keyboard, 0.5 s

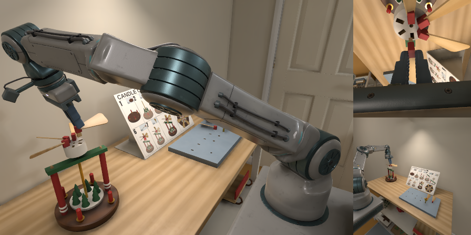R -274 253 554, 21 95 24, -75 0 66, 9. Base. Camera 544, 0 40 92, 100 1 0

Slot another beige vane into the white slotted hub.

> a3 f9 w4 k2 e1 l2 x9
